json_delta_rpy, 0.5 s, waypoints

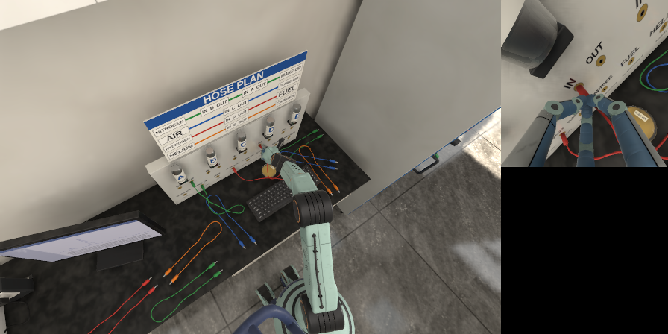R 673 -253 178, 78 -11 -61, -62 -18 -76, 0, tips 0 -3 146, 6 7 148, -5 8 147. Base. Camera 168 169 1216, 39 -26 -89, -54 -84 1

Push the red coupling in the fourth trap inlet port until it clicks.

{"arm": {"position": {"x": 15.5, "y": 1.2, "z": 0.7}, "rotation": {"roll": -0.1, "pitch": -0.5, "yaw": 0.3}, "thumb": {"thumb_x": 0.0, "thumb_y": 3.6, "thumb_z": -2.4}, "index": {"index_x": -8.5, "index_y": -8.3, "index_z": -5.7}, "middle": {"middle_x": 6.8, "middle_y": -8.1, "middle_z": -4.6}}, "base": {"forward": 0.7, "left": 0.0, "turn_left": 0.1}}
